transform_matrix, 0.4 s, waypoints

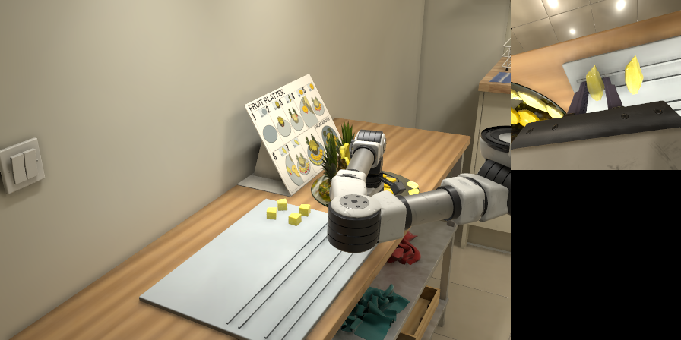R 562 -59 24, 1 0 -100, -1 100 0, 29. Base. Camera 128 1129 718, 50 -78 -39, -85 -52 -4
matrix: -1.000 -0.006 0.009 0.562 -0.006 1.000 0.005 -0.059 -0.009 0.005 -1.000 0.024; gripper: 0.029
base: 0.000 0.000 0.000

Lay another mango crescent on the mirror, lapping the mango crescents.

matrix: -1.000 -0.006 0.006 0.562 -0.006 1.000 0.005 -0.059 -0.006 0.005 -1.000 0.040; gripper: 0.026
